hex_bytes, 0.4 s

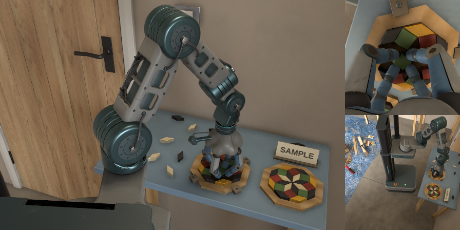R 145 800 824, 0 100 0, 55 0 84, 25, tips 0 -22 157, 22 0 157, 0 22 157, -21 0 157. Base. Camera 1626, -1 58 81, 100 1 0

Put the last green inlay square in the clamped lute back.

7FE8067EC800800800D888008168047EE8008058007FB805812800804800800800
